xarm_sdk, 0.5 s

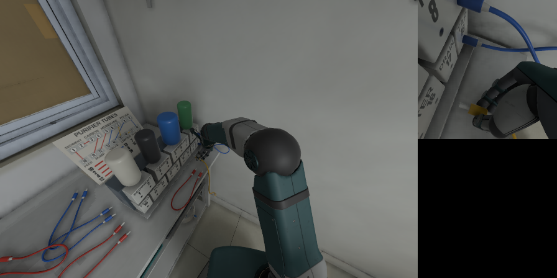R 515 347 796, -31 47 -82, 76 -39 -51, 8, tips 14 34 124, 21 58 125, 4 57 125. Base. Camera 22 190 1397, 73 15 -66, 20 -98 0
arm.set_servo_cartesian([515.5, 346.9, 795.8, -148.2, -13.8, 54.3])
arm.set_gripper_position(71)
arm.move_thumb(14.4, 34.4, 124.0)
arm.move_index(21.0, 57.9, 125.4)
arm.move_middle(3.5, 57.0, 125.3)
base.move(0.0, 0.0, 0.0)

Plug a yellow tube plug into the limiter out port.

arm.set_servo_cartesian([519.1, 352.9, 790.7, -148.6, -14.3, 54.7])
arm.set_gripper_position(0)
arm.move_thumb(16.8, 50.0, 119.0)
arm.move_index(20.3, 47.0, 121.4)
arm.move_middle(4.8, 52.1, 123.2)
base.move(0.1, 0.0, 0.0)
